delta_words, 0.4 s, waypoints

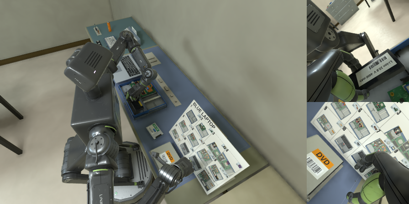R 113 841 263, -1 100 0, 76 0 65, 56, tips 15 11 124, 24 82 126, 6 83 125, -10 40 66, -22 39 60. L -148 856 733, -9 99 -6, 89 11 44, 50, tips 16 -13 124, 23 -78 125, 6 -78 125, -10 -43 56, -22 -42 50. Base. Camera 1737, -2 77 64, 100 2 0

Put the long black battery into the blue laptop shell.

R right 0 open 1t500500500i500501500m500500500r500500499l500500500 L down 5 near 1 tipaway 1 cw 1 close 15t502469493i499515498m499515496r500501500l500500500 B500500500
